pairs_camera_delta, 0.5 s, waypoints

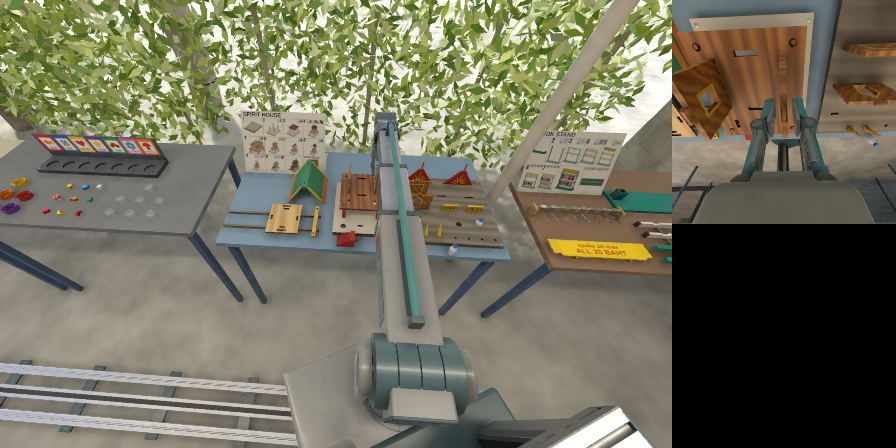R 176 -223 1106, 1 61 79, 100 5 -5, 22. Base. Camera 909, 0 -61 -79

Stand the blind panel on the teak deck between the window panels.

position x=+43 y=-36 z=-35 rotation rx=-0.4 ry=-12.2 rz=-15.7 grip=+4 | base forward=+0 left=+0 turn_left=+0.0
